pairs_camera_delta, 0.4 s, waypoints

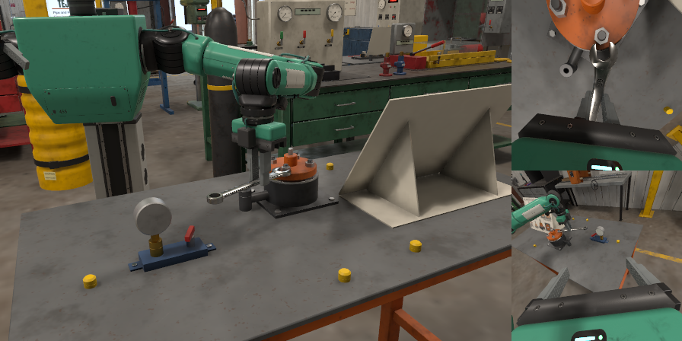R -541 -216 882, 76 62 -20, -50 35 -79, 110. L 8 15 890, 2 94 34, 72 22 -66, 20. Base. Camera 426, -2 -94 -35

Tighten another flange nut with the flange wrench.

R: position x=+0 y=+0 z=+0 rotation rx=+0.0 ry=+0.0 rz=+0.1 | L: position x=-6 y=-2 z=+7 rotation rx=-0.2 ry=+3.9 rz=+1.2 grip=-20 | base forward=+0 left=+0 turn_left=+0.0
